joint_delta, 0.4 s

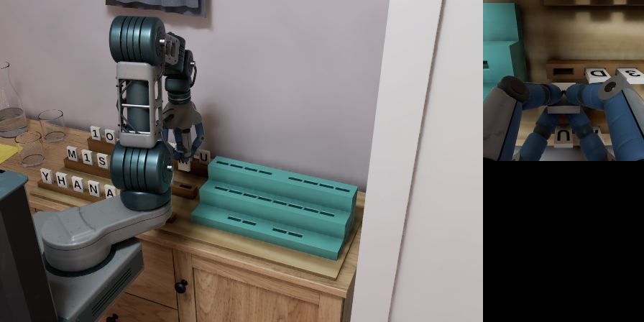R joints 33 -48 4 123 0 53 -31, 494 -13 150, 0 0 -100, 70 71 0, 15, tips 0 -17 157, 17 0 157, 0 17 157, -17 0 157. Torso joints 582. Base. Camera -654 -722 917, 78 36 -51, 42 -91 -1

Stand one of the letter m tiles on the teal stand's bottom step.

R528506457490505550461485t500507496i490500495m500489495r511500494 B500500500
